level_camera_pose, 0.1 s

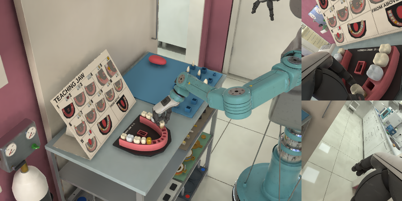R 608 861 1812, 0 100 0, -68 0 74, 96, tips 15 -12 123, 21 106 124, 4 106 125. L 54 1057 1168, 1 100 0, 92 -1 39, 9, tips 15 -28 125, 15 -62 126, 7 -44 66. Base. Camera 1133, 0 63 78, 100 -1 0
R652715703500600500432500574096t500500500i500500500m500500500 L514764542501600500592499539009t500500500i500500500m500500500 B500500500

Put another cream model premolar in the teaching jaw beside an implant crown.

L514767542501600501592499539000t500494499i501506498
